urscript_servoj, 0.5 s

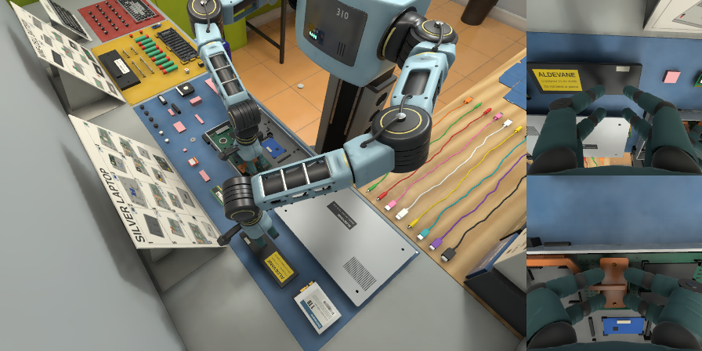R joints 85 8 -108 86 -93 71 -9, 430 27 16, 0 0 -100, -3 -100 0, 20, tips 19 -18 109, 19 18 109, -19 18 109, -19 -18 109. L joints 91 32 -110 64 -75 81 -61, 548 234 62, -17 0 -98, 0 -100 0, 23, tips 18 19 131, 19 -20 131, -19 -19 131, -19 19 131. Torso joints 686. Base. Camera 703 467 750, -33 -44 -84, -78 62 -2
servoj([1.4920, 0.1416, -1.8927, 1.4954, -1.6296, 1.2352, -0.1606]) # right
rq_move(209) # right
set_thumb([0.019, -0.018, 0.109]) # right
set_index([0.019, 0.018, 0.109]) # right
set_middle([-0.019, 0.018, 0.109]) # right
set_ring([-0.019, -0.018, 0.109]) # right
servoj([1.5888, 0.5532, -1.9218, 1.1134, -1.3144, 1.4216, -1.0562]) # left
rq_move(203) # left
set_thumb([0.018, 0.019, 0.131]) # left
set_index([0.019, -0.020, 0.131]) # left
set_middle([-0.019, -0.019, 0.131]) # left
set_ring([-0.019, 0.019, 0.131]) # left
set_torso([0.686])
set_base([0.000, 0.000, 0.0000])

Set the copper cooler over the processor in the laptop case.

servoj([1.4814, 0.1386, -1.8994, 1.4856, -1.6370, 1.2244, -0.1630]) # right
rq_move(243) # right
set_thumb([0.019, -0.006, 0.102]) # right
set_index([0.019, 0.001, 0.096]) # right
set_middle([-0.019, 0.001, 0.097]) # right
set_ring([-0.019, -0.002, 0.098]) # right
servoj([1.5874, 0.5507, -1.9215, 1.1079, -1.3136, 1.4224, -1.0590]) # left
rq_move(202) # left
set_index([0.019, -0.019, 0.131]) # left
